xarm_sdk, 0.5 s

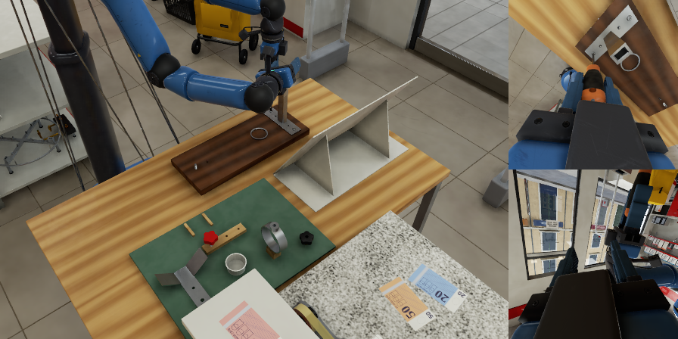R 559 -340 303, 48 86 -17, -85 40 -35, 56. L 536 -220 198, 1 0 -100, -42 -91 -1, 33. Base. Camera 316 -1479 1073, 9 69 -72, 99 -14 -1
right.set_servo_cartesian([558.7, -340.1, 303.3, -116.8, 67.1, -54.2])
right.set_gripper_position(503)
left.set_servo_cartesian([536.5, -219.5, 198.0, -179.6, -0.2, -24.9])
left.set_gripper_position(297)
base.move(0.0, 0.0, 0.0)

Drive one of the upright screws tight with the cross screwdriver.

right.set_servo_cartesian([559.1, -340.3, 303.1, -116.7, 67.1, -54.1])
left.set_servo_cartesian([536.9, -218.3, 196.6, -179.9, -0.1, -90.1])
left.set_gripper_position(1)
base.move(-0.1, 0.0, 0.0)
